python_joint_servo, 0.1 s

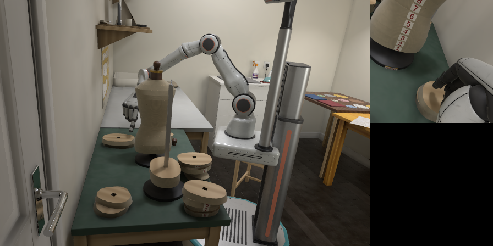R joints 5 31 95 25 74 -133, 617 100 92, -3 4 -100, 12 99 4, 94, tips 22 -14 176, 22 141 179, 8 62 105, -14 57 94, -31 55 85. Torso joints 445. Base. Camera 102 1449 608, 17 -93 -32, -97 -21 8
arm.servo_j([0.081, 0.541, 1.661, 0.432, 1.292, -2.318])
arm.gripper.move(0.094)
arm.move_thumb(0.022, -0.014, 0.176)
arm.move_index(0.022, 0.141, 0.179)
arm.move_middle(0.008, 0.062, 0.105)
arm.move_ring(-0.014, 0.057, 0.094)
arm.move_little(-0.031, 0.055, 0.085)
torso.move(0.445)
base.move(0.000, 0.000, 0.000)

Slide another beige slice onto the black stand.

arm.servo_j([0.024, 0.642, 1.493, 0.360, 1.405, -2.374])
arm.move_thumb(0.021, -0.015, 0.176)
arm.move_index(0.022, 0.147, 0.177)
arm.move_ring(-0.014, 0.057, 0.093)
arm.move_little(-0.030, 0.055, 0.085)
